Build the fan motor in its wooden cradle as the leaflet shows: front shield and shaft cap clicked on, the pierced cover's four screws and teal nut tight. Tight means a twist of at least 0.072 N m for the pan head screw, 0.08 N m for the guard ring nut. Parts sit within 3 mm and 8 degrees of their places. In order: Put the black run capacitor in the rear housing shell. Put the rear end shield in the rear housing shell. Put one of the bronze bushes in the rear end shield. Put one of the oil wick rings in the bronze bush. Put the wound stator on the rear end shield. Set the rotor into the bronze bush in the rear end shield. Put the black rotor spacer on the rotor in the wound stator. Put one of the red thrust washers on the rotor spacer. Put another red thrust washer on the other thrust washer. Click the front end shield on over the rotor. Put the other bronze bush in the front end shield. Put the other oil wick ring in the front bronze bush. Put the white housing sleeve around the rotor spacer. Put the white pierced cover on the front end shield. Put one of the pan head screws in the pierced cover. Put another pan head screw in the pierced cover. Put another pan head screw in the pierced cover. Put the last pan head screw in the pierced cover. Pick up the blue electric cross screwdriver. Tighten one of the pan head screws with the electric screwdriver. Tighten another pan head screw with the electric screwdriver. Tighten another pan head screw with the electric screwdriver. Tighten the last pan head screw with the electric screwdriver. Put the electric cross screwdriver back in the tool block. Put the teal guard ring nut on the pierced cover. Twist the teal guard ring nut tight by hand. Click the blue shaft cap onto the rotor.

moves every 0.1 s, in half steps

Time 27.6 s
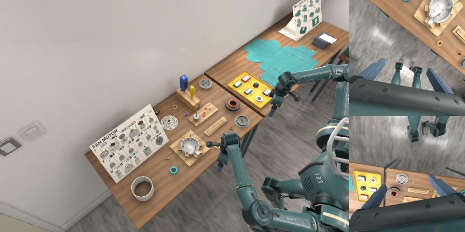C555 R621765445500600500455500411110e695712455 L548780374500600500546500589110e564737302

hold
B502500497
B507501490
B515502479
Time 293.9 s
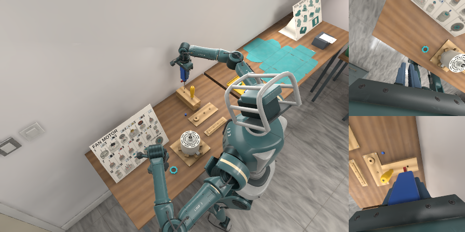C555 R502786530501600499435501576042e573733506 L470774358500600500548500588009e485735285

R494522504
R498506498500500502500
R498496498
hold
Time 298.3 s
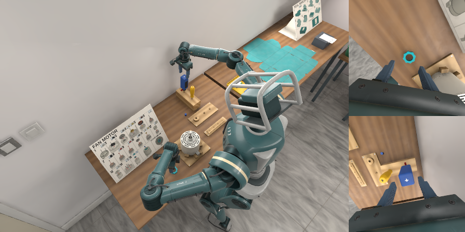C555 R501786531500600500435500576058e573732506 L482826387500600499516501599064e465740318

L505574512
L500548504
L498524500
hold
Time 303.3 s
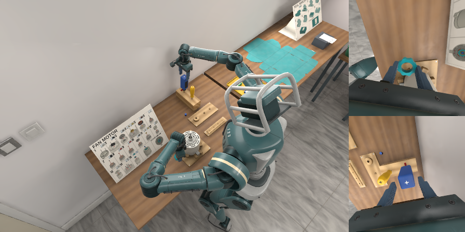C555 R501789531500600500435500576058e572736506 L490820399500600500465500594044e463745332

hold
hold
R500502500
R500500500
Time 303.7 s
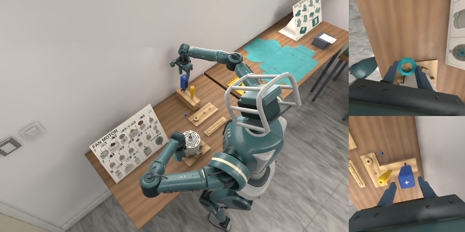C555 R501789531500600500435500576058e572736506 L491820399499600500465500594044e463744332

hold
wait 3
R500498500 L500498500
Re500504500 Le500502498
R500498500e500508498 L500498500e500508496
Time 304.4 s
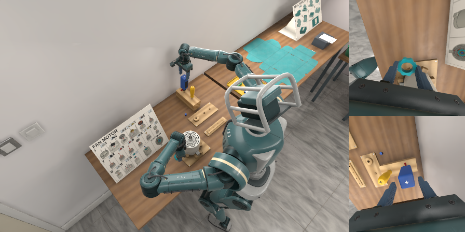C555 R501789531500600500435500576058e572736506 L491820399499600500465500594044e463745332

Re498514498 Le500512496
Re498518496 L500498500e500516494
Re498520496 Le502516494
Re498522496 Le502520494
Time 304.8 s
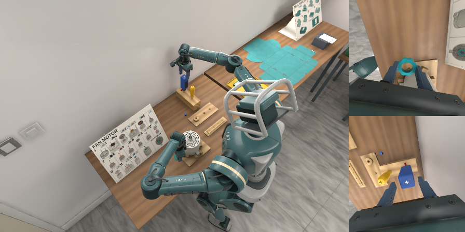C555 R501789531500600500435500576058e572739505 L491820399499600500465500594044e463748331

Re496520496 Le502518494
R500500500e496518496 L500500500e502516496
Re498514496 Le502514498
Re498510496 Le500510498
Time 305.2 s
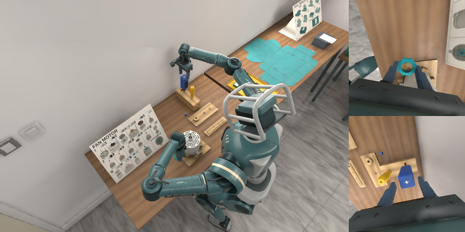C555 R501789531500600500435500576058e571743505 L490820399499600500465500594044e463751330

R500502500
hold
R500500500
L500502500
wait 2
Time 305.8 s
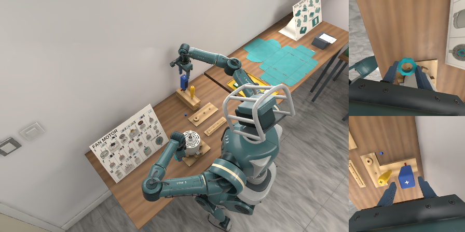C555 R501789531500600500435500576058e571744504 L490820399499600500465500594044e463752330

L500486500
L502468502500498500500
L511446513500482500500
L520428531500464500500
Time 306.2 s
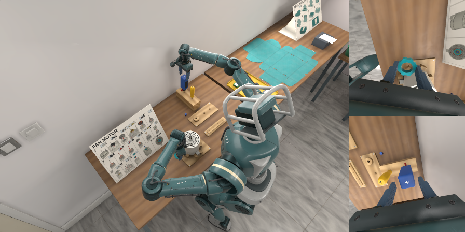C555 R501789531500600500435500576058e571744504 L491814400499600500460500592044e463749331

L531418548500448498500
L541420560500436498500e506446570
L548428567502430500500e513444581
L550434573502430500500e519446583
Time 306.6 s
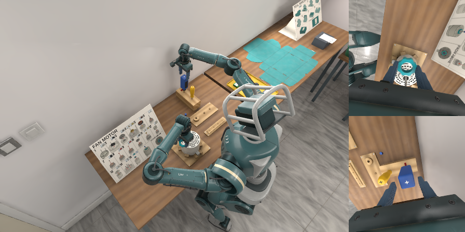C555 R501789531500600500435500576058e571744504 L499797412499600500425500566044e465739345

L550454573502438498500
L548476571502448498500
L533504548500466500500
L513524519500484500500
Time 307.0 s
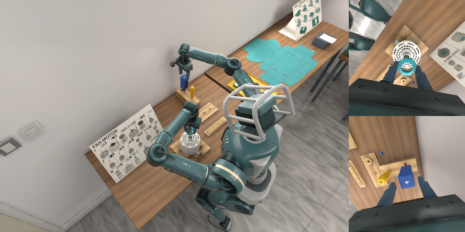C555 R501789531500600500435500576058e571744504 L509791426500600500406500534044e469732361

L502524502
hold
L500502500
hold
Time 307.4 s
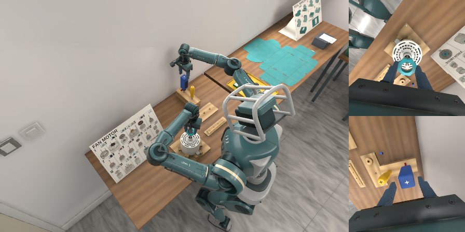C555 R501789531500600500435500576058e571744504 L509795426500600500405500532044e469734362

hold
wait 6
L498508502500500502500
L498520502
L500538502500500502500
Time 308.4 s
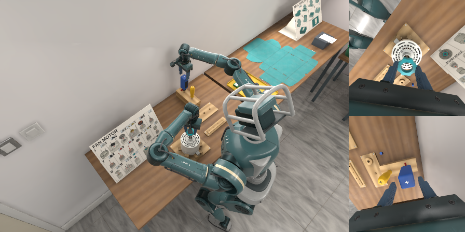C555 R501789531500600500435500576058e571744504 L509796426499600500405499532044e469735362

L500552500
L500556500
L500548500
L500528500
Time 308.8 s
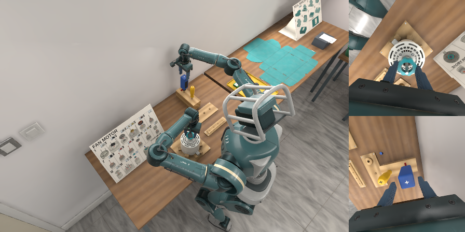C555 R501789531500600500435500576058e571744504 L509807426499600500405499532044e468740364

hold
hold
hold
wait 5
L500502500
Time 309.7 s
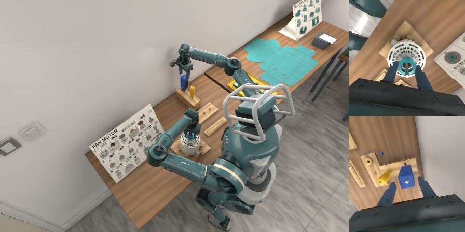C555 R501789531500600500435500576058e571744504 L509808426499600500405499532044e468741364

L500506500500500498500
L502510500
L500510500
L500510500
